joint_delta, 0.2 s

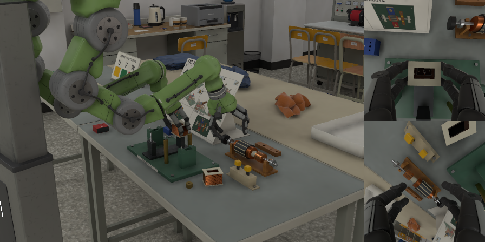R joints 10 -31 73 73 145 109 10, 522 -276 949, 40 -7 -91, -51 81 -29, 72, tips 18 -44 147, 18 43 147, -18 43 147, -18 -44 147. L joints -33 -10 42 82 27 -110 145, 503 -33 902, 40 -9 -91, -20 -98 0, 52, tips 18 34 146, 18 -35 146, -18 -35 146, -18 34 146. Torso joints 749. Base. Camera -551 -1173 1488, 64 69 -34, 72 -69 -2

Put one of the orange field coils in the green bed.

R500499500501500500500501t500500500i500500500m500500500r500500500 L500500492497492515494485t500474492i500536487m500537487r500465487 B500500500
